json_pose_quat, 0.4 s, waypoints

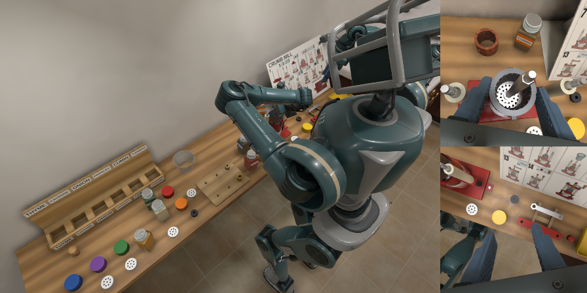R 345 -344 275, 22 14 -97, 53 -85 0, 45. L 399 -123 169, 59 -17 -79, -26 -97 1, 56. Base. Camera -95 575 905, 52 -39 -76, -64 -77 -4
{"right": {"position": [0.345, -0.344, 0.275], "rotation": [0.038, -0.953, -0.274, -0.124], "gripper": 0.045}, "left": {"position": [0.399, -0.123, 0.169], "rotation": [0.046, 0.937, -0.122, 0.323], "gripper": 0.056}, "base": [0.000, 0.000, 0.000]}

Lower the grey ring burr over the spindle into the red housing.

{"right": {"position": [0.345, -0.343, 0.276]}, "left": {"position": [0.398, -0.123, 0.159], "rotation": [0.044, 0.936, -0.127, 0.326], "gripper": 0.050}}
